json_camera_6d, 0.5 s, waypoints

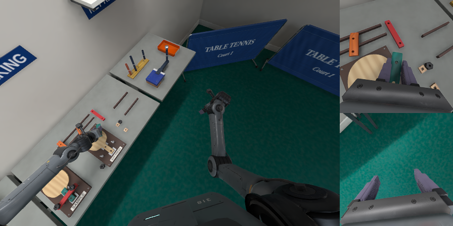R 269 -32 838, -13 23 97, 81 -53 23, 94. L -507 112 795, -22 -26 94, 94 -32 13, 28. Base. Camera 864, 0 -36 -93
{"right": {"position": [0.269, -0.032, 0.838], "rotation": [-0.568, -0.815, 0.116, 0.813, -0.533, 0.234], "gripper": 0.094}, "left": {"position": [-0.507, 0.112, 0.795], "rotation": [-0.265, -0.913, -0.311, 0.938, -0.319, 0.134], "gripper": 0.028}, "base": [0.000, 0.000, 0.000]}

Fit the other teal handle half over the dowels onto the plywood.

{"right": {"position": [0.269, -0.032, 0.838], "rotation": [-0.568, -0.815, 0.116, 0.813, -0.533, 0.233], "gripper": 0.094}, "left": {"position": [-0.466, 0.188, 0.766], "rotation": [-0.560, -0.732, -0.387, 0.695, -0.670, 0.261], "gripper": 0.000}, "base": [0.000, 0.000, 0.000]}
